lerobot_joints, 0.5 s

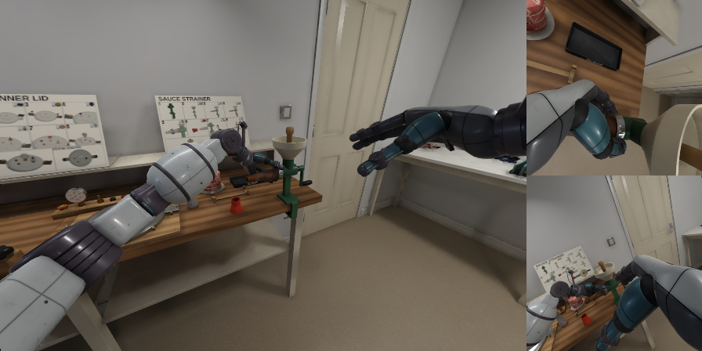R joints 76 58 3 140 67 -81 91, 606 -232 1170, 40 73 -55, 91 -38 16, 119, tips 21 -13 152, 30 130 154, 6 130 155. L joints 110 20 -54 74 77 -70 109, 943 -106 991, -4 -94 -33, -62 -24 75, 52, tips 23 -20 153, 31 -92 154, 5 -91 154. Torso joints 280. Base. Head -4 23. Camera 270 -6 1265, 92 -6 -39, -7 -100 0
{"right_j1.pos": 76.1, "right_j2.pos": 58.5, "right_j3.pos": 3.2, "right_j4.pos": 139.9, "right_j5.pos": 67.0, "right_j6.pos": -81.1, "right_j7.pos": 91.4, "right_grip.pos": 100, "right_thumb_x.pos": 21.3, "right_thumb_y.pos": -13.5, "right_thumb_z.pos": 151.9, "right_index_x.pos": 30.0, "right_index_y.pos": 129.6, "right_index_z.pos": 153.6, "right_middle_x.pos": 5.7, "right_middle_y.pos": 130.2, "right_middle_z.pos": 154.5, "left_j1.pos": 110.1, "left_j2.pos": 19.7, "left_j3.pos": -54.5, "left_j4.pos": 74.2, "left_j5.pos": 77.4, "left_j6.pos": -70.3, "left_j7.pos": 108.9, "left_grip.pos": 43, "left_thumb_x.pos": 22.7, "left_thumb_y.pos": -19.7, "left_thumb_z.pos": 153.2, "left_index_x.pos": 30.9, "left_index_y.pos": -92.2, "left_index_z.pos": 154.3, "left_middle_x.pos": 5.4, "left_middle_y.pos": -91.1, "left_middle_z.pos": 153.9, "t1.pos": 279.8, "forward.pos": 0.0, "left.pos": 0.0, "turn_left.pos": 0.0, "pan.pos": -3.8, "tilt.pos": 23.1}

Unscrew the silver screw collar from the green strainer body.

{"right_j1.pos": 76.1, "right_j2.pos": 58.5, "right_j3.pos": 3.2, "right_j4.pos": 139.9, "right_j5.pos": 67.0, "right_j6.pos": -81.1, "right_j7.pos": 91.4, "right_grip.pos": 100, "right_thumb_x.pos": 21.3, "right_thumb_y.pos": -13.4, "right_thumb_z.pos": 152.0, "right_index_x.pos": 30.0, "right_index_y.pos": 129.5, "right_index_z.pos": 153.6, "right_middle_x.pos": 5.7, "right_middle_y.pos": 130.2, "right_middle_z.pos": 154.5, "left_j1.pos": 110.7, "left_j2.pos": 12.9, "left_j3.pos": -47.8, "left_j4.pos": 55.2, "left_j5.pos": 95.5, "left_j6.pos": -85.0, "left_j7.pos": 112.9, "left_grip.pos": 31, "left_thumb_x.pos": 23.1, "left_thumb_y.pos": -39.6, "left_thumb_z.pos": 150.1, "left_index_x.pos": 29.9, "left_index_y.pos": -80.0, "left_index_z.pos": 152.2, "left_middle_x.pos": 5.7, "left_middle_y.pos": -84.9, "left_middle_z.pos": 152.3, "t1.pos": 279.7, "forward.pos": 0.0, "left.pos": 0.0, "turn_left.pos": 0.0, "pan.pos": -3.7, "tilt.pos": 23.1}
